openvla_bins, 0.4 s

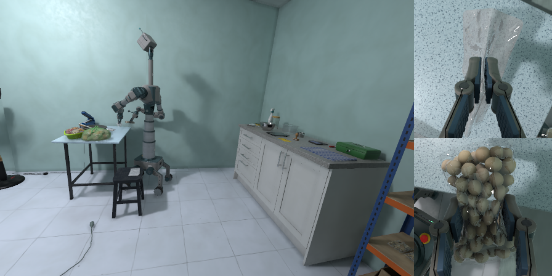R -1077 -225 2423, -54 84 -3, -45 -26 86, 41. L -1231 -217 2423, -39 70 60, 79 -8 60, 4. Base. Camera 584, 9 -96 -25

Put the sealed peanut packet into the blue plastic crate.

167 127 135 126 136 133 109 130 160 130 128 129 128 16 128 128 128
